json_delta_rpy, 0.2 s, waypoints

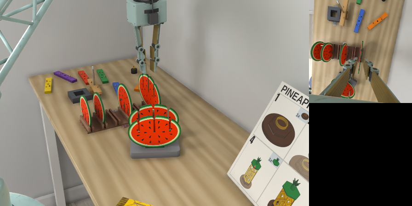R 775 -658 188, 0 0 -100, -1 -100 0, 26. Base. Camera -503 -76 737, 81 -38 -45, -44 -90 -2

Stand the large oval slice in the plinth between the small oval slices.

{"arm": {"position": {"x": 0.0, "y": 0.0, "z": -9.6}}, "base": {"forward": -0.1, "left": 0.0, "turn_left": 0.0}}
